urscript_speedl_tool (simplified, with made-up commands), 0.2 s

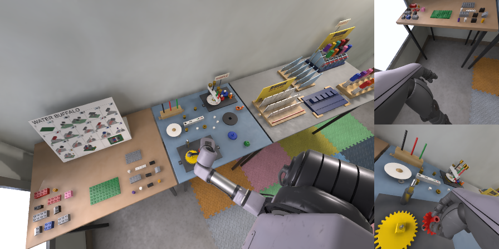R 93 853 324, 0 100 0, 17 0 99, 10, tips 15 35 124, 22 59 125, 5 59 125, -12 43 56, -28 40 51. L -107 805 -346, 54 84 2, 78 -49 -38, 96, tips 15 12 123, 26 -105 124, 5 -106 125, -16 -106 122, -40 -102 103. Base. Head -53 60. Camera 936, 0 87 50, 100 0 0

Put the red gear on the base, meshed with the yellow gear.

right: speedl(in_tool([-0.001, -0.006, 0.029, -0.01, 0.00, 0.13]), a=5)
right: rq_move(255)
right: set_thumb([0.000, 0.000, 0.000])
right: set_index([0.000, 0.000, 0.000])
right: set_middle([0.000, 0.000, 0.000])
right: set_ring([0.000, 0.000, 0.000])
right: set_little([0.000, 0.000, 0.000])
left: speedl(in_tool([0.000, 0.000, 0.000, 0.00, 0.00, 0.00]), a=5)
left: rq_move(0)
left: set_thumb([0.000, 0.000, 0.000])
left: set_index([0.000, 0.000, 0.000])
left: set_middle([0.000, 0.000, 0.000])
left: set_ring([0.000, 0.000, 0.000])
left: set_little([0.000, 0.000, 0.000])
set_base([0.000, 0.000, 0.00])
set_head([0.00, 0.00])
